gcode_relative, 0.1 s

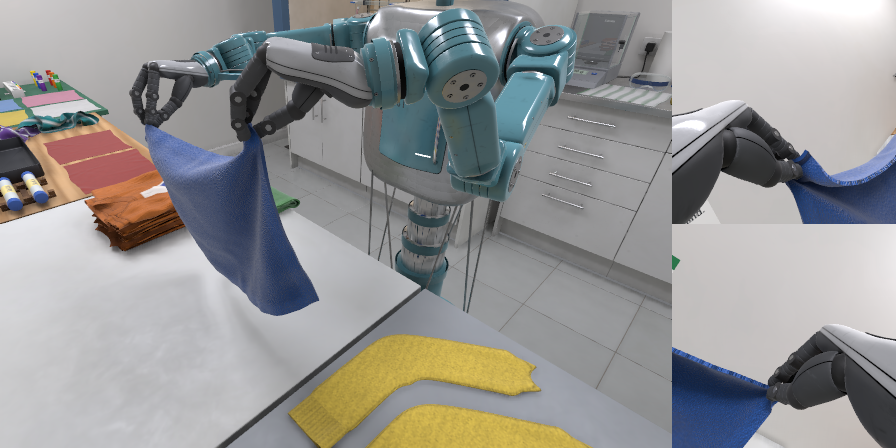R 676 -153 1159, 65 22 -72, 75 -5 66, 0, tips 16 39 125, 22 50 126, 4 50 125. L 678 184 1229, 44 -54 -72, -66 35 -66, 0, tips 16 -36 126, 22 -50 126, 3 -47 125. Base. Camera 886 553 1364, -57 -62 -54, -74 68 0

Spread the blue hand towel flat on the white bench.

T1 G91 G1 X1.6 Y-2.9 Z5.9 A-2.6 B0.1 C1.3 S0.0
T2 G91 G1 X0.7 Y1.0 Z-6.8 A-0.3 B0.5 C-0.2 S0.0
